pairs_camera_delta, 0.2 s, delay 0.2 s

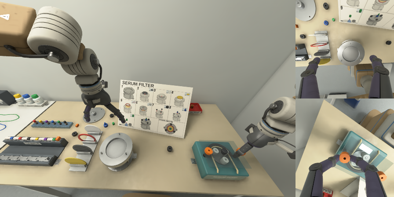R 389 218 410, 0 78 63, -89 29 -36, 20, tips 0 -19 145, 0 18 146. L -176 88 407, 0 78 63, 100 3 -3, 126, tips 0 75 146, 0 -74 147. Base. Camera 553, 0 -78 -63

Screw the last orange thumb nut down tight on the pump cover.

R: position x=+1 y=+0 z=+1 rotation rx=+0.0 ry=+40.4 rz=+32.6 grip=-15 thumb thumb_x=+0 thumb_y=+25 thumb_z=-12 index index_x=+0 index_y=-37 index_z=-21 | L: position x=+0 y=+0 z=+0 rotation rx=+0.1 ry=+0.0 rz=-0.1 | base forward=+0 left=+0 turn_left=+0.0
